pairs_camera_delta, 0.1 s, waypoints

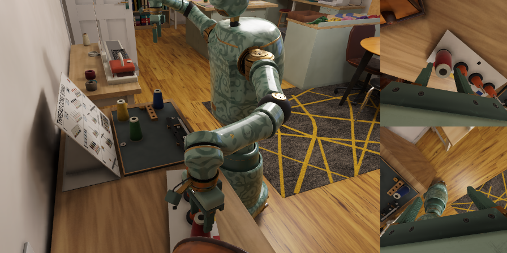R -178 -488 1438, -1 84 54, 8 -54 84, 110. L 27 226 649, 0 85 53, -49 -47 74, 52. Base. Camera 666, 1 -84 -54

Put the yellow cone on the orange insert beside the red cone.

R: position x=+0 y=+0 z=+0 | L: position x=-10 y=-45 z=-5 rotation rx=+0.7 ry=-0.4 rz=+0.5 | base forward=+0 left=+0 turn_left=+0.0
